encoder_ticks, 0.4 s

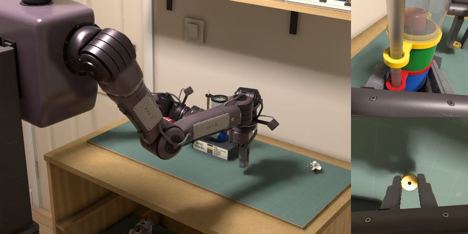R joints 28 2 8 66 -28 -95 -90, 588 -257 49, 0 0 -100, -94 -33 0, 23. L joints 60 5 -111 33 17 33 -101, 657 -100 79, 34 -89 -31, -93 -36 0, 54. Torso joints 866. Base. Camera -756 -1176 910, 68 61 -40, 67 -74 0
2370,2074,2141,2799,1728,973,1027,23,2727,2105,781,2428,2243,2424,901,54,866,0,0,2048

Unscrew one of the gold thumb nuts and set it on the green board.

2370,2086,2125,2757,1735,1017,1033,40,2727,2104,781,2425,2243,2426,901,45,866,0,0,2048
